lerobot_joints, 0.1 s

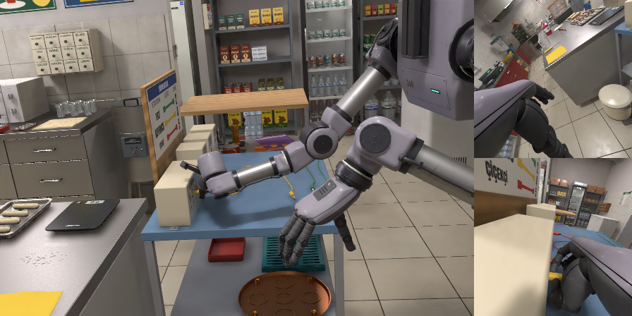R joints 38 -1 39 -55 -80 133, 625 -404 42, 36 -32 -88, -39 -91 17, 0, tips 10 36 106, 22 56 110, 5 46 62, -12 43 55, -28 40 51. L joints 3 52 129 -139 84 -150, 411 289 185, 0 0 -100, -100 0 0, 96, tips 15 12 123, 26 -105 124, 5 -106 125, -16 -106 122, -40 -102 103. Torso joints 527. Base. Camera 585 1001 596, -6 -95 -30, -99 9 -9
{"right_j1.pos": 38.4, "right_j2.pos": -1.5, "right_j3.pos": 38.7, "right_j4.pos": -55.5, "right_j5.pos": -80.1, "right_j6.pos": 133.0, "right_grip.pos": 0, "right_thumb_x.pos": 10.2, "right_thumb_y.pos": 36.4, "right_thumb_z.pos": 106.3, "right_index_x.pos": 21.7, "right_index_y.pos": 55.9, "right_index_z.pos": 109.7, "right_middle_x.pos": 5.0, "right_middle_y.pos": 45.6, "right_middle_z.pos": 62.0, "right_ring_x.pos": -11.8, "right_ring_y.pos": 42.9, "right_ring_z.pos": 55.5, "right_little_x.pos": -27.8, "right_little_y.pos": 40.3, "right_little_z.pos": 50.9, "left_j1.pos": 3.0, "left_j2.pos": 52.2, "left_j3.pos": 129.4, "left_j4.pos": -138.7, "left_j5.pos": 83.7, "left_j6.pos": -149.7, "left_grip.pos": 100, "left_thumb_x.pos": 15.0, "left_thumb_y.pos": 12.0, "left_thumb_z.pos": 123.1, "left_index_x.pos": 25.9, "left_index_y.pos": -105.4, "left_index_z.pos": 124.4, "left_middle_x.pos": 5.0, "left_middle_y.pos": -106.2, "left_middle_z.pos": 125.3, "left_ring_x.pos": -16.1, "left_ring_y.pos": -106.3, "left_ring_z.pos": 121.7, "left_little_x.pos": -39.7, "left_little_y.pos": -102.0, "left_little_z.pos": 103.2, "t1.pos": 527.4, "forward.pos": 0.0, "left.pos": 0.0, "turn_left.pos": 0.0}

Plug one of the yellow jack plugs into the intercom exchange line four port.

{"right_j1.pos": 35.6, "right_j2.pos": -1.4, "right_j3.pos": 43.8, "right_j4.pos": -55.0, "right_j5.pos": -79.1, "right_j6.pos": 129.3, "right_grip.pos": 0, "right_thumb_x.pos": 18.9, "right_thumb_y.pos": 58.6, "right_thumb_z.pos": 93.5, "right_index_x.pos": 19.7, "right_index_y.pos": 31.7, "right_index_z.pos": 90.3, "right_middle_x.pos": 5.0, "right_middle_y.pos": 45.6, "right_middle_z.pos": 62.1, "right_ring_x.pos": -11.9, "right_ring_y.pos": 42.8, "right_ring_z.pos": 55.5, "right_little_x.pos": -27.7, "right_little_y.pos": 41.1, "right_little_z.pos": 50.1, "left_j1.pos": 3.1, "left_j2.pos": 52.3, "left_j3.pos": 129.3, "left_j4.pos": -138.6, "left_j5.pos": 83.7, "left_j6.pos": -149.7, "left_grip.pos": 100, "left_thumb_x.pos": 15.0, "left_thumb_y.pos": 12.0, "left_thumb_z.pos": 123.1, "left_index_x.pos": 25.9, "left_index_y.pos": -105.4, "left_index_z.pos": 124.4, "left_middle_x.pos": 5.0, "left_middle_y.pos": -106.2, "left_middle_z.pos": 125.3, "left_ring_x.pos": -16.1, "left_ring_y.pos": -106.3, "left_ring_z.pos": 121.7, "left_little_x.pos": -39.7, "left_little_y.pos": -102.0, "left_little_z.pos": 103.2, "t1.pos": 527.4, "forward.pos": 0.0, "left.pos": 0.1, "turn_left.pos": 0.0}
